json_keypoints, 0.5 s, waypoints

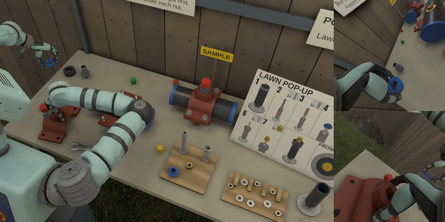R 394 104 66, 0 0 -100, 34 94 0, 76, tips 13 -5 104, 20 84 106, 5 83 105. L 580 251 141, 1 0 -100, -82 58 0, 35, tips 13 -14 105, 21 -61 106, 5 -60 105. Base. Camera -137 -613 1018, 58 25 -77, 39 -92 -1
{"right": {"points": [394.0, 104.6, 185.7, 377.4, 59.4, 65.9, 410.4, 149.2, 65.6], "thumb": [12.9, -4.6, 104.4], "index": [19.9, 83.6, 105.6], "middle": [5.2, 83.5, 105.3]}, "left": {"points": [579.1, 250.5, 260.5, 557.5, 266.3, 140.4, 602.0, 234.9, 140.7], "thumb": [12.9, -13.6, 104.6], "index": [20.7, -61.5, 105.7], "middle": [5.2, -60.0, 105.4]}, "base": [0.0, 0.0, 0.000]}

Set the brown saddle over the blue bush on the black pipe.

{"right": {"points": [394.0, 104.3, 185.8, 379.5, 64.5, 65.9, 408.6, 143.6, 65.8], "thumb": [13.0, 1.4, 104.4], "index": [19.8, 78.4, 105.7], "middle": [5.2, 77.4, 105.3]}, "left": {"points": [579.1, 250.5, 260.5, 563.6, 261.9, 140.5, 595.9, 239.2, 140.6], "thumb": [14.1, -25.6, 102.7], "index": [19.0, -54.7, 104.6], "middle": [5.1, -54.9, 104.1]}, "base": [0.1, -0.1, 0.000]}
